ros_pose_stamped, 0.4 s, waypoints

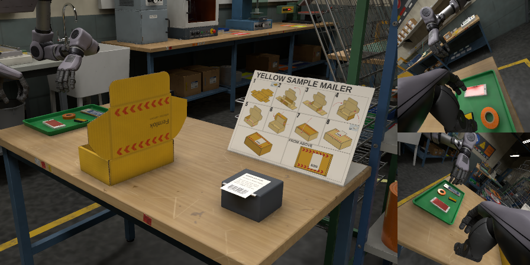R 300 -240 974, 1 3 -100, 34 94 3, 29, tips 15 24 124, 22 69 125, 5 69 125, -13 69 122, -33 70 110. L 245 76 941, 0 -3 -100, -18 98 -3, 65, tips 15 -7 124, 24 -87 126, 5 -87 126, -14 -87 121, -36 -87 109. Base. Camera 1505 -1188 1342, -42 84 -33, 89 45 0
right_pose: {position: {x: 0.3000, y: -0.2397, z: 0.9741}, orientation: {x: 0.175, y: 0.984, z: 0.014, w: 0.003}}
right_gripper: {position: 0.0293}
right_thumb: {thumb_x: 0.0153, thumb_y: 0.0243, thumb_z: 0.1239}
right_index: {index_x: 0.0224, index_y: 0.0686, index_z: 0.1252}
right_middle: {middle_x: 0.0050, middle_y: 0.0687, middle_z: 0.1253}
right_ring: {ring_x: -0.0127, ring_y: 0.0691, ring_z: 0.1220}
right_little: {little_x: -0.0329, little_y: 0.0700, little_z: 0.1095}
left_pose: {position: {x: 0.2455, y: 0.0758, z: 0.9414}, orientation: {x: 0.088, y: -0.996, z: 0.015, w: 0.002}}
left_gripper: {position: 0.0650}
left_thumb: {thumb_x: 0.0145, thumb_y: -0.0066, thumb_z: 0.1242}
left_index: {index_x: 0.0241, index_y: -0.0867, index_z: 0.1258}
left_middle: {middle_x: 0.0050, middle_y: -0.0865, middle_z: 0.1255}
left_ring: {ring_x: -0.0143, ring_y: -0.0867, ring_z: 0.1215}
left_little: {little_x: -0.0365, little_y: -0.0872, little_z: 0.1095}
base: {forward: 0.0000, left: 0.0000, turn_left: 0.000}

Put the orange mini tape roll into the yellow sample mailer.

right_pose: {position: {x: 0.3001, y: -0.2381, z: 0.9737}, orientation: {x: 0.175, y: 0.984, z: 0.014, w: 0.003}}
right_thumb: {thumb_x: 0.0154, thumb_y: 0.0242, thumb_z: 0.1238}
right_index: {index_x: 0.0225, index_y: 0.0701, index_z: 0.1252}
right_middle: {middle_x: 0.0050, middle_y: 0.0702, middle_z: 0.1253}
right_ring: {ring_x: -0.0129, ring_y: 0.0706, ring_z: 0.1220}
right_little: {little_x: -0.0329, little_y: 0.0710, little_z: 0.1095}
left_pose: {position: {x: 0.2328, y: 0.0798, z: 0.8589}, orientation: {x: 0.093, y: -0.996, z: 0.014, w: 0.000}}
left_gripper: {position: 0.0653}
left_thumb: {thumb_x: 0.0146, thumb_y: -0.0065, thumb_z: 0.1246}
left_index: {index_x: 0.0237, index_y: -0.0869, index_z: 0.1258}
left_middle: {middle_x: 0.0050, middle_y: -0.0866, middle_z: 0.1256}
left_ring: {ring_x: -0.0139, ring_y: -0.0869, ring_z: 0.1215}
left_little: {little_x: -0.0362, little_y: -0.0866, little_z: 0.1095}
base: {forward: -0.0003, left: 0.0001, turn_left: 0.000}
